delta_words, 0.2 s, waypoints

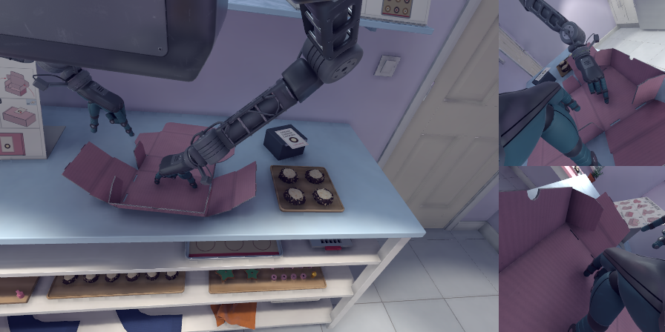R -151 610 611, -3 96 29, -100 -3 1, 70, tips 15 -13 121, 16 101 125, 6 44 74, -10 40 66. L -334 479 670, 3 100 1, -100 3 3, 64, tips 15 7 125, 15 -100 126, 6 -44 75, -10 -40 66. Base. Camera 624, 8 64 76, 99 -13 0

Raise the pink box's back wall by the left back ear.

R right 4 down 9 tipright 1 close 15t502505502i503490502m500500500r500500500 L right 20 down 10 away 10 tipright 1 close 6t500497500i500503500m500500499r500500499 B500500500
